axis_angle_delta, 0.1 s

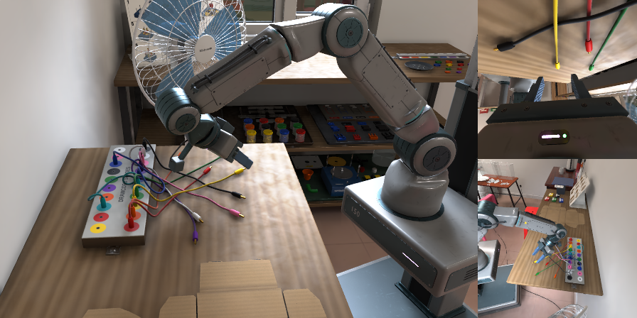R 488 -136 45, -67 -21 -71, 30 -95 0, 54. Camera 869 646 545, -38 -78 -50, -90 43 2

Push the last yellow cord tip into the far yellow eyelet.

position: 0.0 0.0 -0.4; rotation: -0.88 -0.44 0.15 0.1; gripper: 1.9
